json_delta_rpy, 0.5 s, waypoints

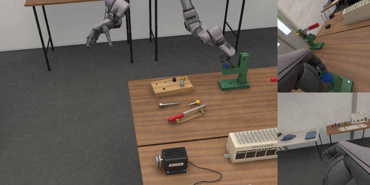R 722 -307 497, 69 -13 -71, -27 -96 -9, 96, tips 15 -12 123, 26 105 124, 5 106 125, -16 106 122, -40 102 103. L 533 448 173, -1 0 -100, -63 -78 0, 8, tips 15 -31 124, 22 -64 126, 5 -43 72, -11 -40 63, -27 -37 57. Base. Camera 2187 -235 1330, -78 6 -62, 11 99 -4

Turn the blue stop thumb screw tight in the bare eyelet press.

{"right": {"position": {"x": -0.2, "y": 0.1, "z": -0.1}, "thumb": {"thumb_x": 0.0, "thumb_y": 0.1, "thumb_z": 0.0}, "index": {"index_x": 0.0, "index_y": -0.1, "index_z": 0.0}, "ring": {"ring_x": 0.0, "ring_y": -0.1, "ring_z": 0.0}}, "left": {"position": {"x": 3.2, "y": 1.6, "z": -0.3}, "rotation": {"roll": -0.3, "pitch": 0.1, "yaw": -68.0}, "grip": 0.00, "thumb": {"thumb_x": 1.7, "thumb_y": -17.1, "thumb_z": -5.7}, "index": {"index_x": -2.0, "index_y": 18.6, "index_z": -6.8}, "middle": {"middle_x": 0.0, "middle_y": -0.1, "middle_z": -4.9}, "ring": {"ring_x": 0.0, "ring_y": 0.0, "ring_z": -4.8}, "little": {"little_x": 0.0, "little_y": 0.0, "little_z": -3.4}}}
